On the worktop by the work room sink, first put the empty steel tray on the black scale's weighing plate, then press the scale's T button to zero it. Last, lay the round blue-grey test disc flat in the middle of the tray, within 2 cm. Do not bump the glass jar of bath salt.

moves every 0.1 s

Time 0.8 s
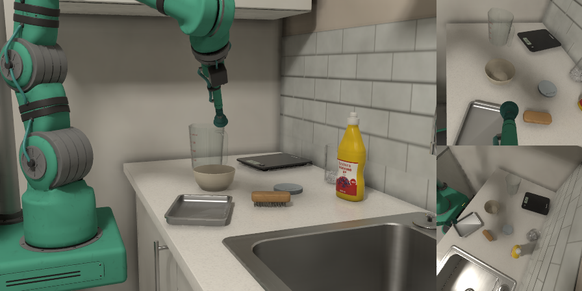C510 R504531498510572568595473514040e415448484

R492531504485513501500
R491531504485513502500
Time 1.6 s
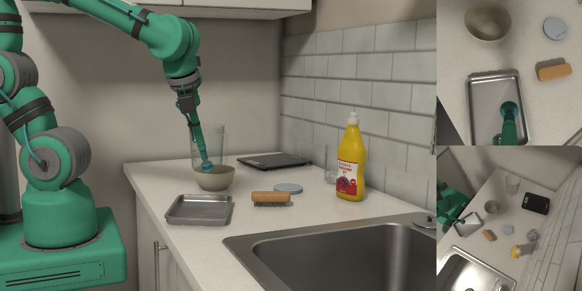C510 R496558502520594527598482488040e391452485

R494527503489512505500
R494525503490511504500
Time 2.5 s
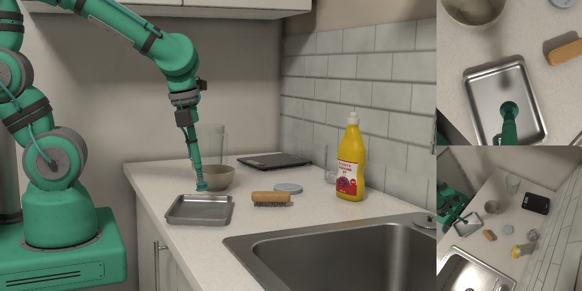C510 R494569503517598509596486476040e396451479

R499505498501504500500
R498513497502508500500
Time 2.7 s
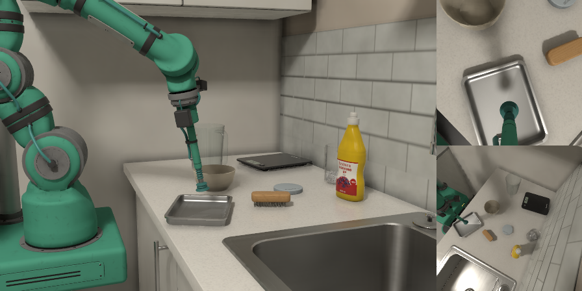C510 R494569503517598509596486475040e396451479

R498520497503510499500
R498524497504511499500
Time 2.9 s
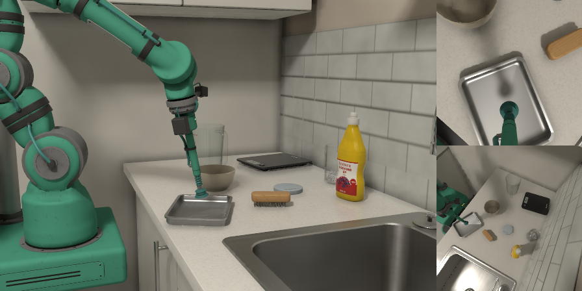C510 R493574502518598510593486466040e397452479

R500522498502508499500
R502518500
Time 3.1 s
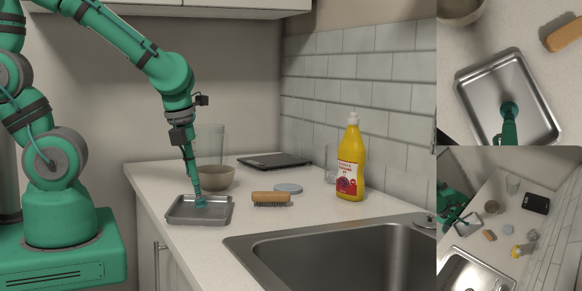C510 R493578502519598511591487460040e399452480

R503514501
R503510501
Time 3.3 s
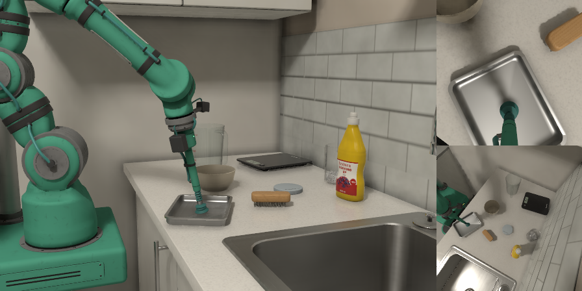C510 R493582502519598510590486459040e402452480

R501506501
R500503500
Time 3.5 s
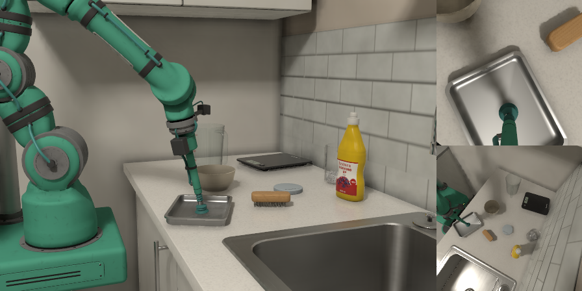C510 R494584502520598510590486459040e403452481

hold
R499501499501500500460
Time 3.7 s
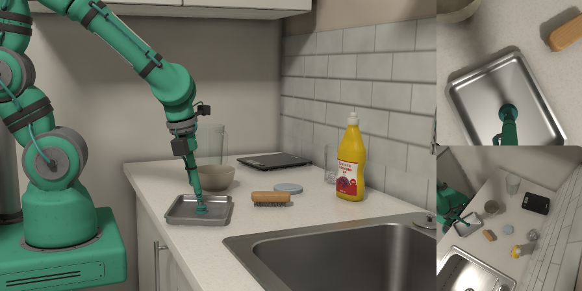C510 R494584502520597510590486459040e403452481

hold
R500500500500500500500
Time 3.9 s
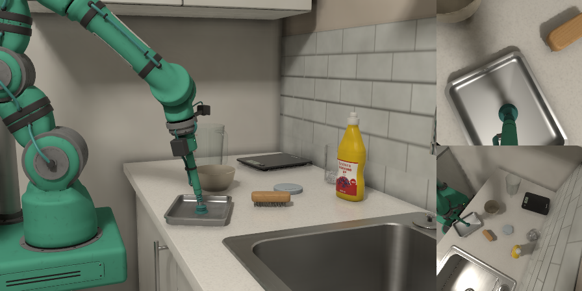C510 R494584502520597511590486459040e403452481

hold
hold
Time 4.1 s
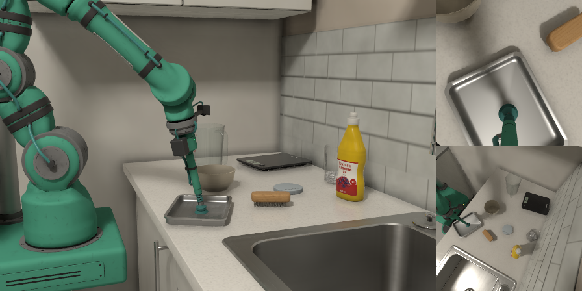C510 R494584502520597511590486459000e403452481

hold
hold
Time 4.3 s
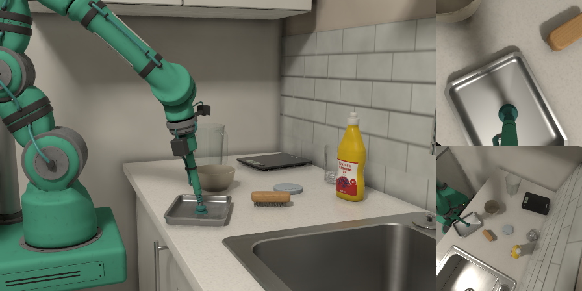C510 R494584502519598510590487459000e404452481

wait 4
R502500500
hold
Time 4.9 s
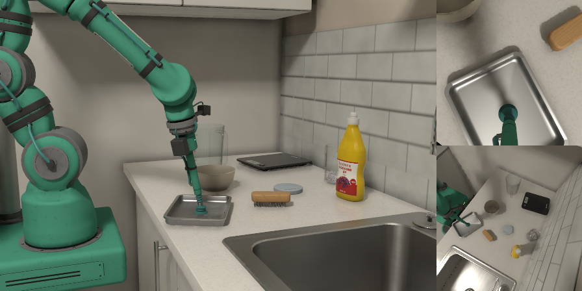C510 R494584502519598510590487459000e404452481

hold
hold
R501488500
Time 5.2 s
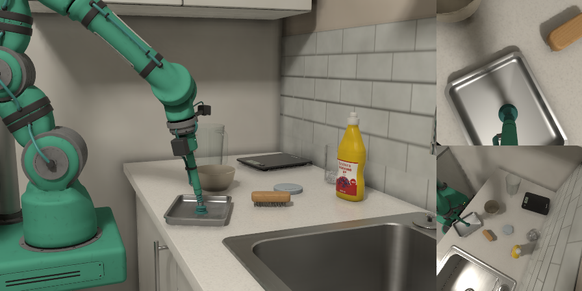C510 R494584502519598510590487459000e404452481

R502474501
R505462507500499500500
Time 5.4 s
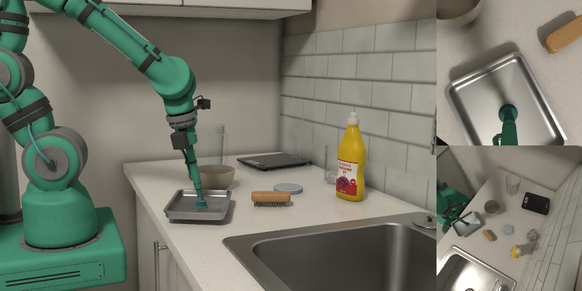C510 R494579502520597511590486459000e400452480

R509456516500498500500
R516463530501496500500
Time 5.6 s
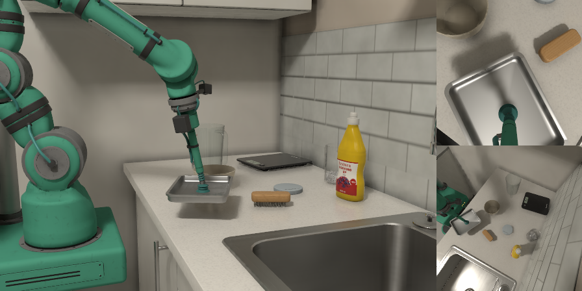C510 R496569506520598510591486461000e397451479

R521476541501494500500
R525486547501493500500
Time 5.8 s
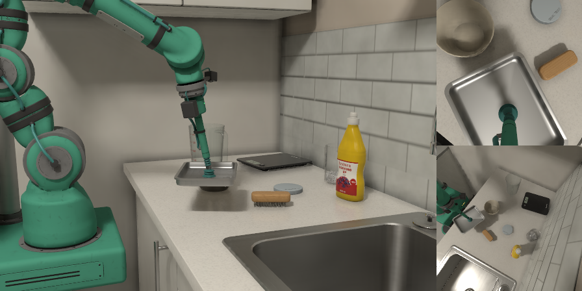C510 R500564515518598511593486465000e403450478

R526489548502493499500
R527492548502493499500
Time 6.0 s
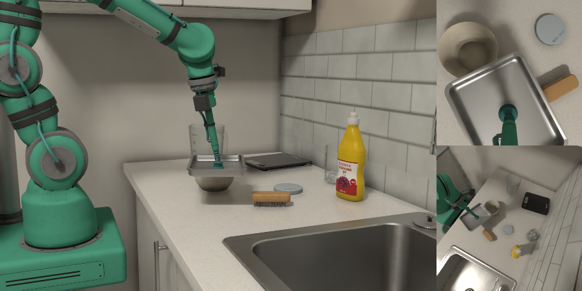C510 R505561525518598511594487470000e411449480

R529494547502493499500
R531497546502493499500
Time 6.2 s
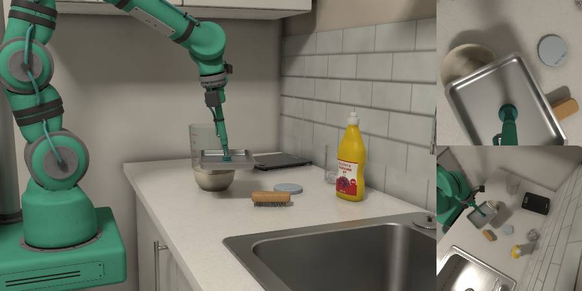C510 R511560536517598512596487474000e420449485

R533500545502493499500
R535502544502493499500
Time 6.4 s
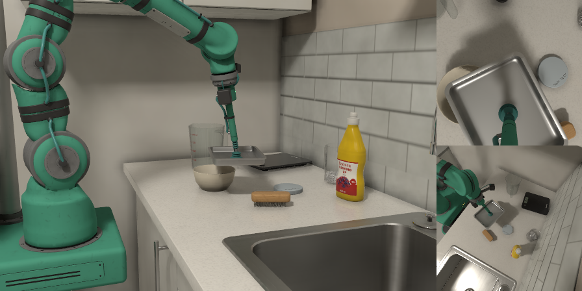C510 R518560546516598513597487480000e429450490

R535503543502494499500
R534504543502494498500
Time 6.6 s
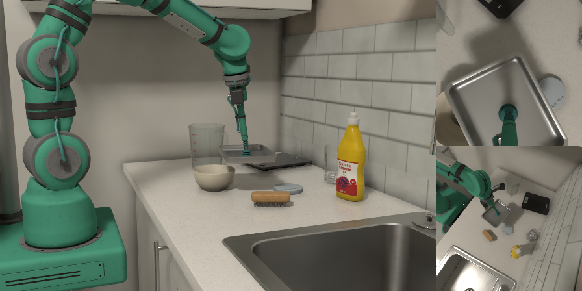C510 R525561556515598514598487484000e438452496

R534504544502493498500
R532505546502493499500
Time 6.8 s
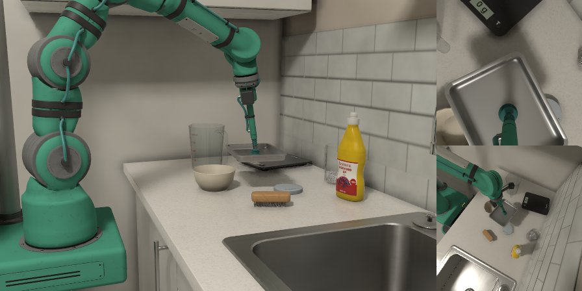C510 R532561566515598515599487489000e446455503

R530506546502493499500
R527506548502493499500
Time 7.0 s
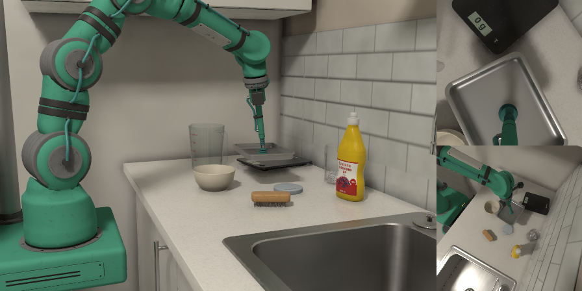C510 R538563576513598516599488494000e454459510

R526505549502493498500
R524505550502493498500
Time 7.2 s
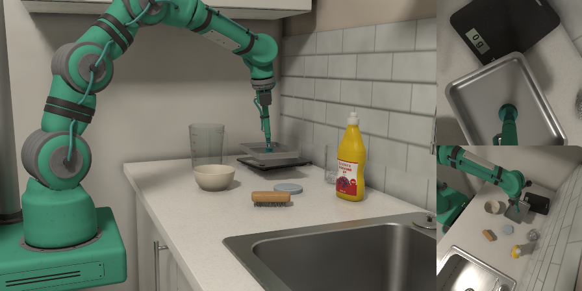C510 R543564587513598517599487500000e461464517

R521504550502493499500
R518504549501494499500
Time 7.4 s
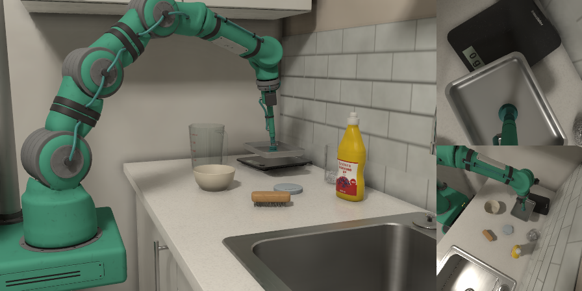C510 R547565598512598517599487505000e466471524

R515504546501494499500
R512503543502494499500
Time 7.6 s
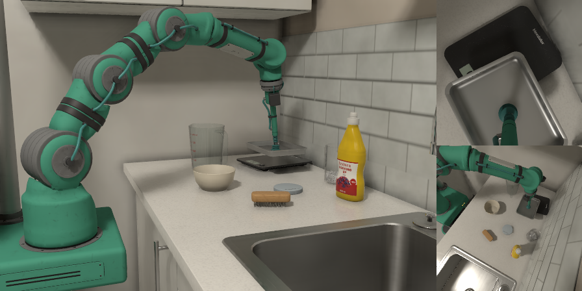C510 R550566609511598517599487509000e471478532

R511502539502495499500
R509502536502496499500
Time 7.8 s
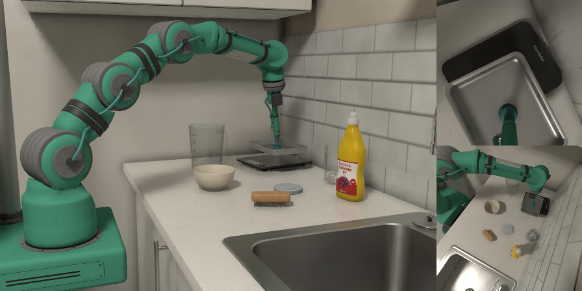C510 R552567617510598518598487513000e475486538

R508502530502496499500
R507501523
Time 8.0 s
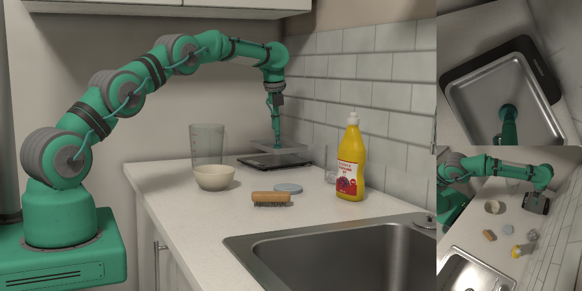C510 R554568624510598519598487516000e478493542

R504500513
R502499504501499500500
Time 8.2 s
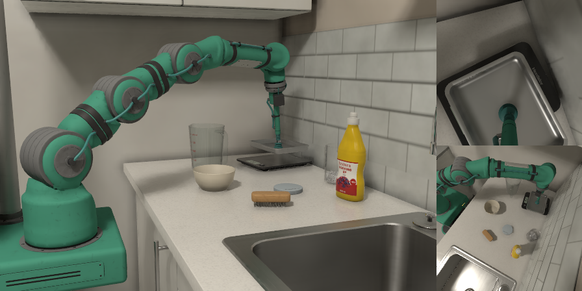C510 R554568627510598519598487517000e479497545

hold
R501499499501500499500
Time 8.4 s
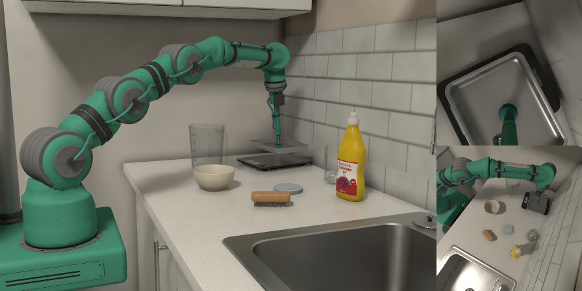C510 R554568627510598520598487517000e479497545

hold
hold
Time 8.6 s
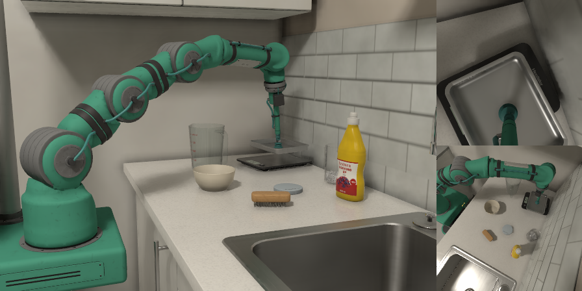C510 R554568627511597520598486517000e478496544

R503507509501500500500
R505513518
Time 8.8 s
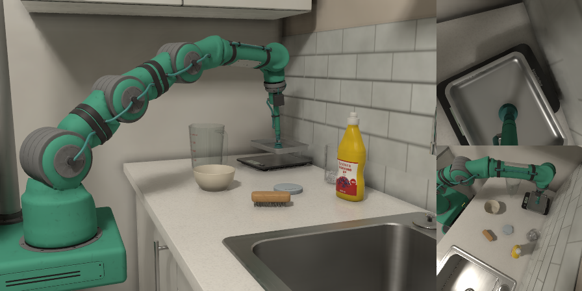C510 R555568629511597520598486517000e479498545

R505519520
R505519517
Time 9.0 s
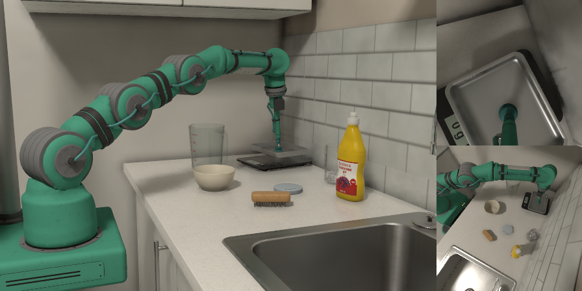C510 R555573633510597520598486517000e481506549

R504517512
R503514506500500500500
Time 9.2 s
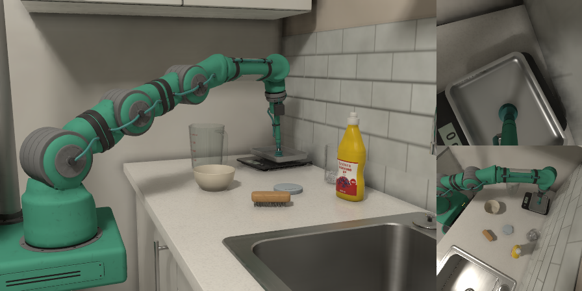C510 R556577636510597520598486517000e482511551

R502508502500500500530
hold
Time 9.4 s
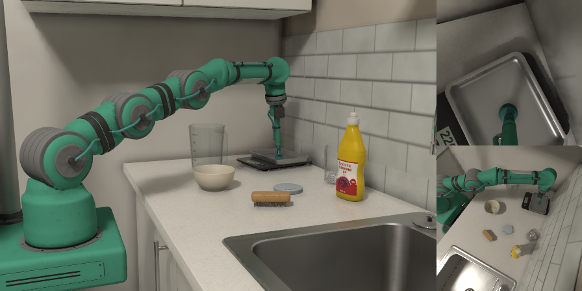C510 R556579636510598520598486517000e483514552

hold
hold
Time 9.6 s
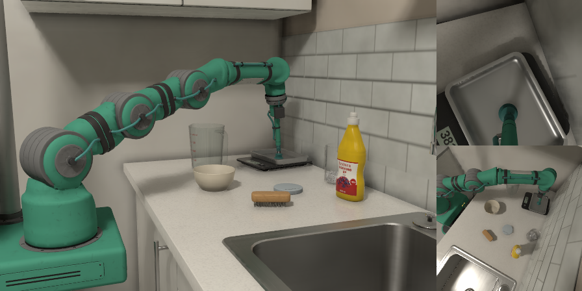C510 R556579636510598520598486517040e483514552

hold
hold
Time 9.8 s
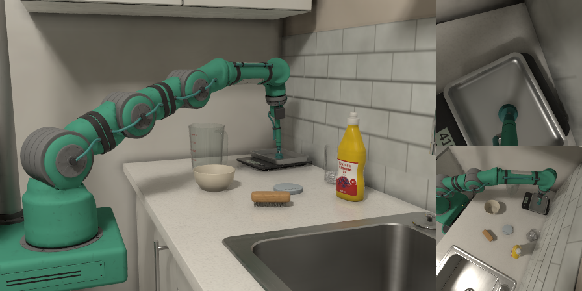C510 R556579636510597520598486517040e482513552

hold
hold
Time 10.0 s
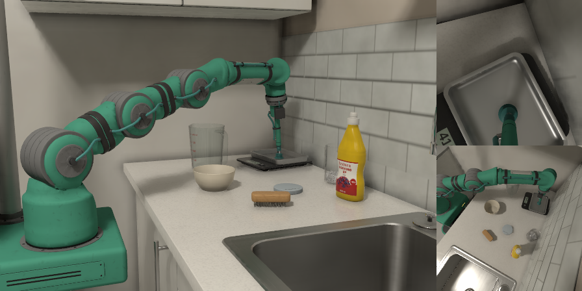C510 R556579636510597520598486517040e482513551

R499490497502500500500
R497479495504500499500
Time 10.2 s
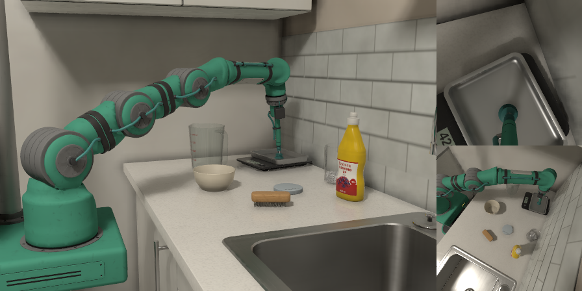C510 R556578636510597521598486517040e482511551

R496474492506500497500
R494477490506499497500e484451479
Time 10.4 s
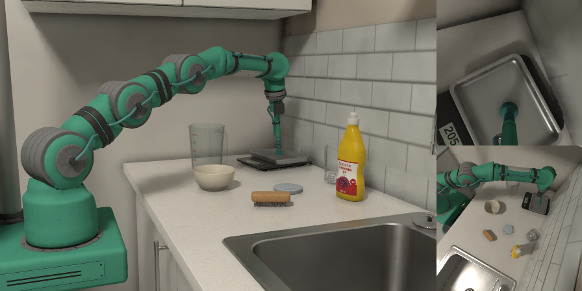C510 R556573635512596525597484516040e479500547

R493479489506500498500
R493480489506500498500
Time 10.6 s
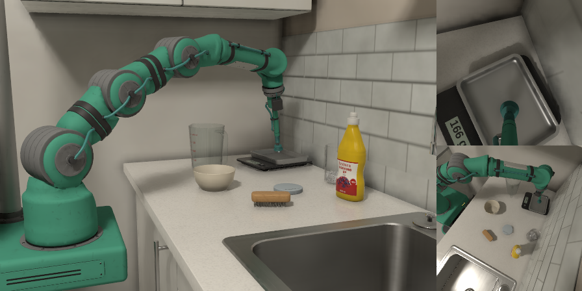C510 R554569633514595529597481516040e476491542

R492484487506500497500
R489491483506500497500
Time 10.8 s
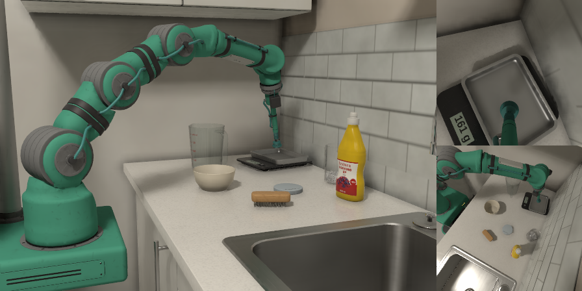C510 R553565630516593534596478515040e472483537

R486497479506500498500
R485499478506500498500
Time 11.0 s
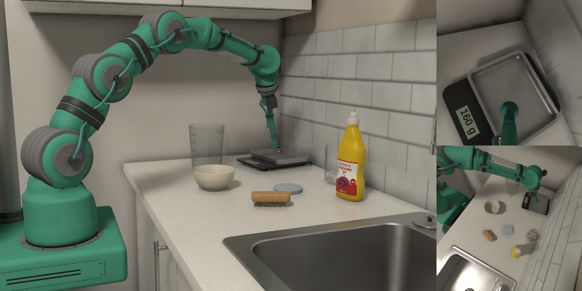C510 R551565627517591537596476514040e468476531

R485499478506500497500
R483501475507499497500
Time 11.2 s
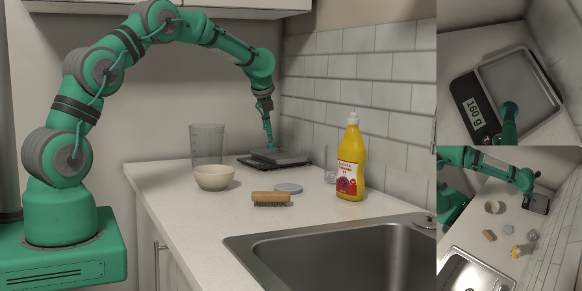C510 R548565622519589542596474513040e464471526

R480502472509499497500
R481504474509500497500
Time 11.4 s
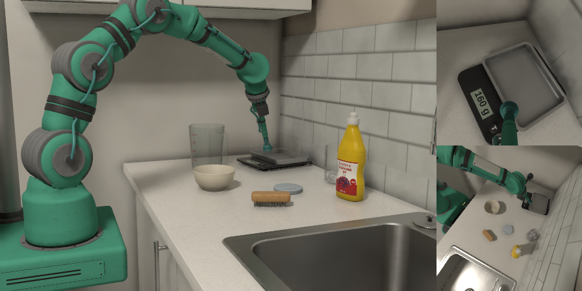C510 R543566615521584549595470511040e459466519

R488511484508500497500
R495519494507500497500
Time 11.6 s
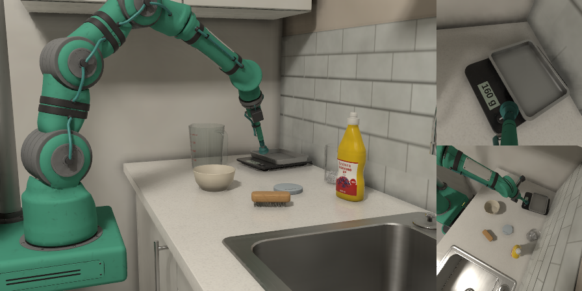C510 R540567612523581553594467509040e455464515

R499521499506500497500
R502517503
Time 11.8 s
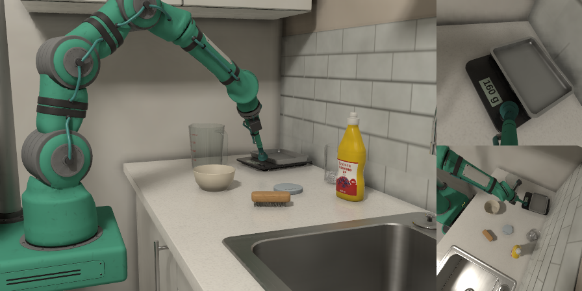C510 R539573611526577558593464507040e455466514

R503513507
R503511509501500500500
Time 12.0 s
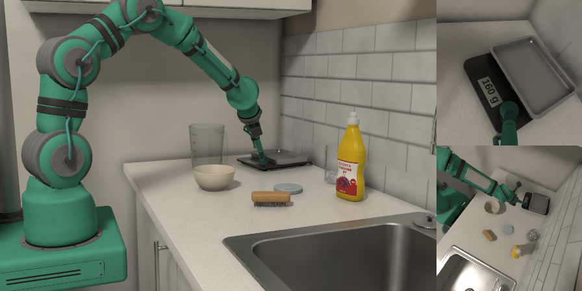C510 R540576613526577558593464507040e457468516

R502507506
R501504503
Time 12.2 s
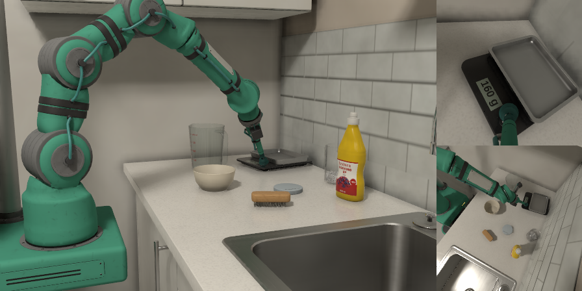C510 R541578614526576559593463507040e458469517

hold
hold
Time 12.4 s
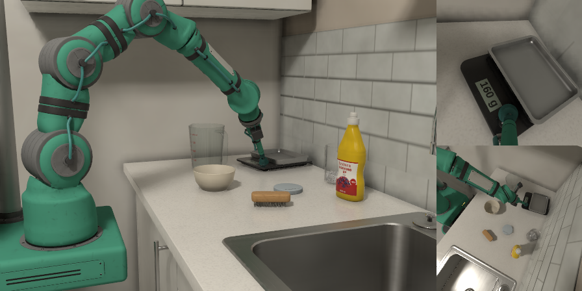C510 R541578615526576559593463507040e458469517

R496492491
R493482482
